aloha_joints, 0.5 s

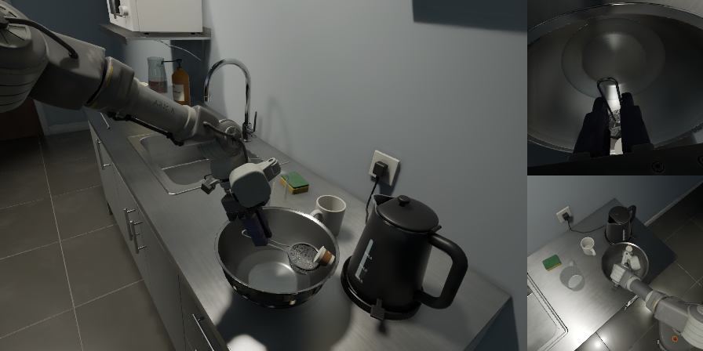R joints -15 66 -47 80 23 45 74, 581 -222 131, -8 -43 -90, 98 -17 0, 17. Torso joints 297. Camera 82 -282 566, 86 11 -49, 17 -98 6
[-0.256, 1.153, -0.821, 1.405, 0.398, 0.794, 1.299, 0.18, 0.297]

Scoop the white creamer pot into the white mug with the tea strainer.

[-0.487, 1.319, -1.053, 1.387, 0.253, 0.862, 1.546, 0.00, 0.297]
